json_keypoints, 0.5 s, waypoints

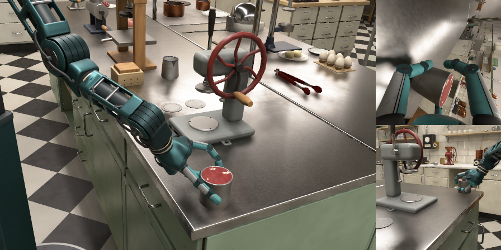R 58 -599 930, 36 -78 -50, -27 -61 75, 87, tips 0 -22 153, 19 11 153, -97 56 136. Camera -700 -757 1471, 84 26 -47, 32 -94 6
{"arm": {"points": [14.6, -504.7, 990.0, 72.8, -566.5, 889.8, 43.5, -631.2, 969.6], "thumb": [0.0, -21.5, 152.8], "index": [18.9, 10.9, 152.6], "middle": [-96.7, 55.8, 136.5]}}

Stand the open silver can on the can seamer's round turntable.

{"arm": {"points": [14.4, -504.5, 989.8, 68.2, -576.2, 901.8, 47.8, -621.2, 957.3], "thumb": [0.0, -12.0, 152.9], "index": [11.6, 6.6, 152.8], "middle": [-68.7, 39.8, 152.5]}}
